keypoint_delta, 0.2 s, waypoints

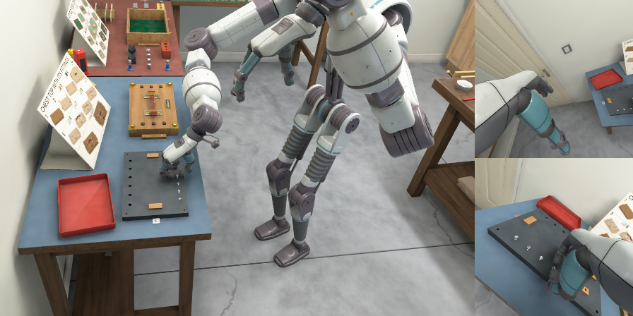R -119 1080 1166, 0 100 0, -93 0 -36, 6, tips 24 39 133, 27 77 135, 9 54 93. L 112 491 859, 0 100 0, 86 0 51, 119, tips 21 14 152, 30 -130 154, 6 -130 154. Base. Camera 1906, 6 64 77, 99 -10 0

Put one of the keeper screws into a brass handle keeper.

R500500500496500498504500502t499504500i500497500m500500500 L500500500 B500500500
